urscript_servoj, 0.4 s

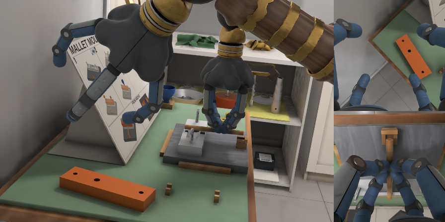R joints 34 14 -68 96 13 -102 -23, 540 -38 81, -1 -1 -100, 50 87 -1, 7, tips 0 -13 176, 13 3 177, 3 13 178, -12 -3 177. L joints 26 -1 -2 118 26 -82 83, 655 367 251, 66 -18 -73, 11 -94 33, 130, tips 0 75 179, 74 0 179, 0 -74 179, -74 0 179. Torso joints 578. Camera 249 994 470, 38 -87 -32, -90 -42 8
servoj([0.5857, 0.2444, -1.1924, 1.6778, 0.2339, -1.7762, -0.4062]) # right
rq_move(246) # right
set_thumb([0.000, -0.013, 0.176]) # right
set_index([0.013, 0.003, 0.177]) # right
set_middle([0.003, 0.013, 0.178]) # right
set_ring([-0.012, -0.003, 0.177]) # right
servoj([0.4558, -0.0129, -0.0263, 2.0556, 0.4574, -1.4295, 1.4538]) # left
rq_move(86) # left
set_thumb([0.000, 0.075, 0.179]) # left
set_index([0.074, 0.000, 0.179]) # left
set_middle([0.000, -0.074, 0.179]) # left
set_ring([-0.074, 0.000, 0.179]) # left
set_torso([0.578])

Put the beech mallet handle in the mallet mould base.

servoj([0.6765, 0.1610, -1.2284, 1.7215, 0.1375, -1.7152, -0.4910]) # right
rq_move(254) # right
set_thumb([0.000, -0.005, 0.171]) # right
set_index([-0.001, 0.000, 0.169]) # right
set_middle([0.000, -0.001, 0.169]) # right
set_ring([0.003, 0.000, 0.168]) # right
servoj([0.4555, -0.0120, -0.0266, 2.0541, 0.4566, -1.4290, 1.4542]) # left
rq_move(85) # left
set_index([0.075, 0.000, 0.179]) # left
set_middle([0.000, -0.075, 0.179]) # left
set_ring([-0.075, 0.000, 0.179]) # left
